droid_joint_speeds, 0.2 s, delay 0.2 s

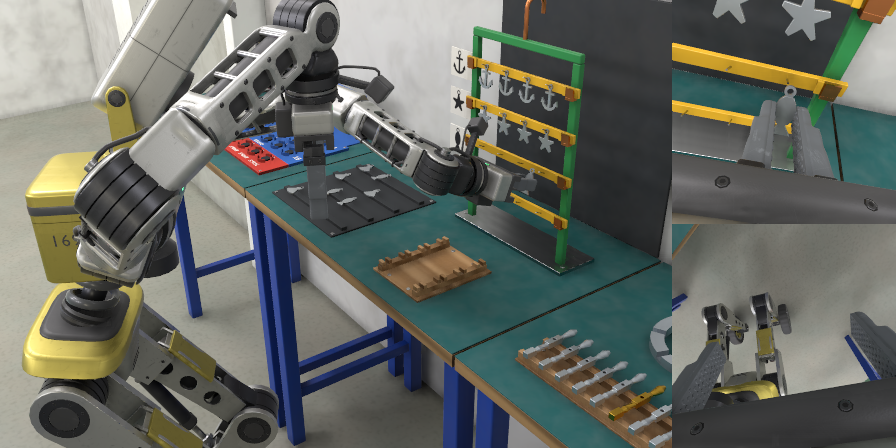R joints 155 52 -115 97 -48 113 -135, 334 -270 1120, 0 0 -100, 0 -100 0, 110. L joints 105 -6 -120 55 49 -77 -79, 692 59 955, 82 46 -35, 49 -87 -1, 16. Torso joints 272. Base. Camera 346 -1161 1530, 1 89 -46, 100 -4 -5

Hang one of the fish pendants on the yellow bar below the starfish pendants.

[0.00, 0.00, 0.00, 0.00, 0.00, 0.00, 0.00, 0.00, -0.07, 0.01, -0.02, -0.12, -0.07, 0.12, 0.03, 0.90, 0.000, 0.000, 0.000, 0.00]
